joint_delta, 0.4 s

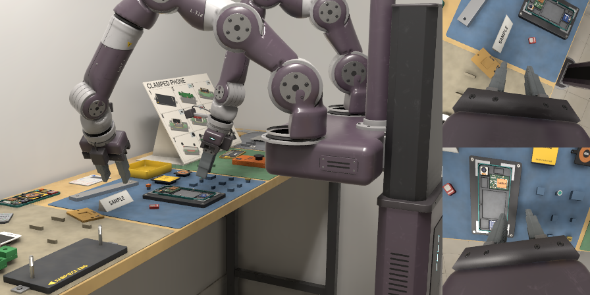R joints -24 23 35 110 -132 9 -42, 415 -57 66, 33 2 -94, 29 -95 8, 40. L joints 24 45 6 100 48 46 40, 476 243 111, 14 -53 -84, -97 -25 -1, 39. Torso joints 713. Base. Camera -399 1338 455, 47 -86 -20, -88 -48 0

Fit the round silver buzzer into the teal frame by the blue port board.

R684371757233485235162500 L500516465521501499498500 T499
